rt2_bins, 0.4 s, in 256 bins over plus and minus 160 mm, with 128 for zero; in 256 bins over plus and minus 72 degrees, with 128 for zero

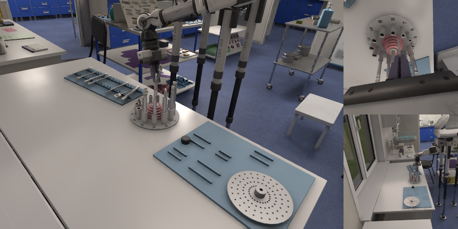R 531 120 141, 8 37 -93, -98 19 0, 4. Base. Camera 1138 751 529, -64 -56 -53, -69 72 7

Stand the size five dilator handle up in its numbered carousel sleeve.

0 107 158 132 154 123 156 255 128 128 128
